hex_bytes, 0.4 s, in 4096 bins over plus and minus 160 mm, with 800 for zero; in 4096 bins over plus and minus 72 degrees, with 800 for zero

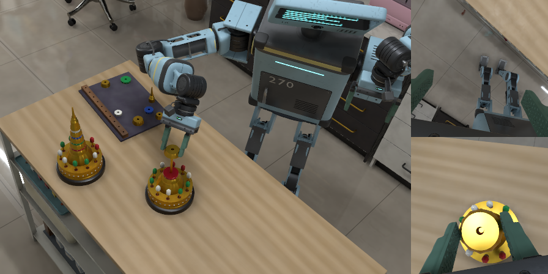R -3 1120 1011, -22 84 -50, -92 0 40, 51. L 560 928 1033, 0 100 0, -94 0 34, 110. Base. Camera 1356, 6 72 69, 100 -9 0

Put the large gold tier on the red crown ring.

77B8078CE8007E1800A12800800800800800800000800800800
